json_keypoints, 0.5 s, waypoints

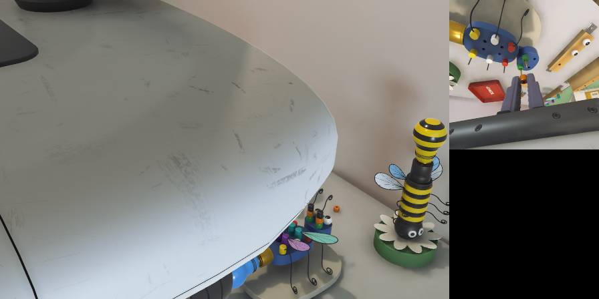R 546 605 917, 34 24 -91, -60 80 -1, 12. Base. Camera 44 -348 1493, 53 68 -51, 79 -61 0
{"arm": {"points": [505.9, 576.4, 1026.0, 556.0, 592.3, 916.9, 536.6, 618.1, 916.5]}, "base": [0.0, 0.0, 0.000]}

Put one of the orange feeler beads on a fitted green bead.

{"arm": {"points": [504.5, 585.8, 1015.2, 550.9, 607.3, 906.1, 538.7, 623.4, 906.0]}, "base": [0.0, 0.2, 0.000]}
